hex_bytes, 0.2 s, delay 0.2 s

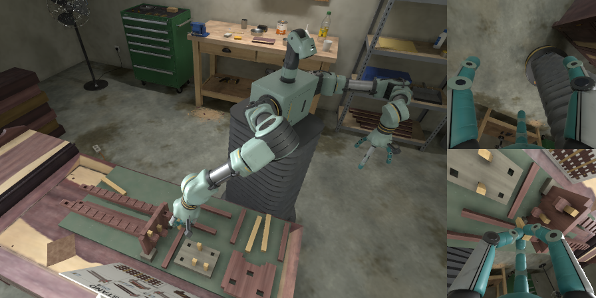R -137 803 493, -30 95 12, -88 -32 33, 4, tips 0 -5 144, 11 5 146, -12 5 146. L 666 740 788, 0 100 0, -72 0 -70, 142, tips 0 82 147, 71 -41 147, -71 -41 147. Base. Camera 969, 2 67 74, 100 -3 0

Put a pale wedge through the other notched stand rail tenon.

7BA8EF7D47F78007FAFFF800800800800800800800800800800800800800800800000800800800800800800800800800800800800
